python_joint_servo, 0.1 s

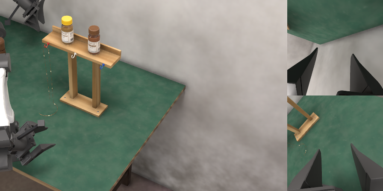R joints -96 -6 138 82 46 65, 195 -417 118, 73 33 -59, 20 -94 -27, 68. L joints -7 -50 142 43 63 -17, 265 261 133, 68 -36 -63, 39 91 -10, 75. Camera 89 -1571 1329, 27 70 -66, 95 -30 7
right.servo_j([-1.679, -0.107, 2.416, 1.436, 0.803, 1.134])
right.gripper.move(0.068)
left.servo_j([-0.130, -0.875, 2.477, 0.756, 1.105, -0.289])
left.gripper.move(0.075)

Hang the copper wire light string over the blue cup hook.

right.servo_j([-1.596, -0.167, 2.415, 1.399, 0.766, 1.051])
right.gripper.move(0.064)
